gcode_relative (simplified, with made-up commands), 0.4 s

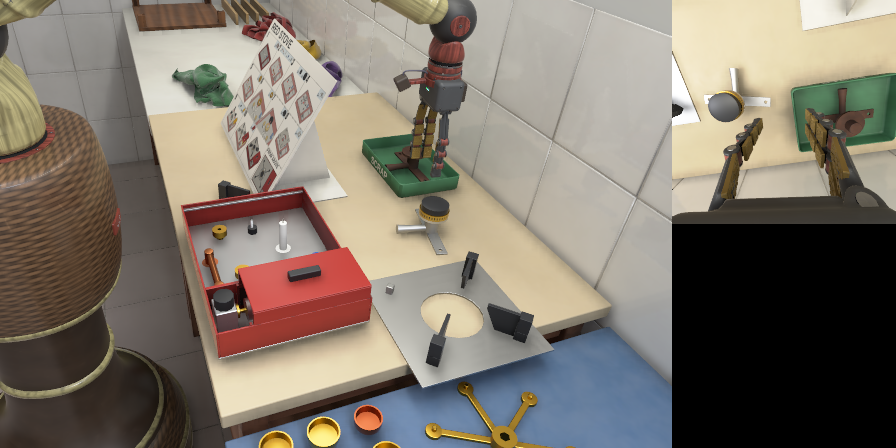R 836 7 106, 0 0 -100, -9 100 0, 70. Base. Camera 473 -925 632, 15 80 -58, 99 -15 5

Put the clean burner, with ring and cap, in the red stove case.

G91 G1 X-10.0 Y-83.8 Z0.3 A0.2 B-0.1 C-3.9 S69.5
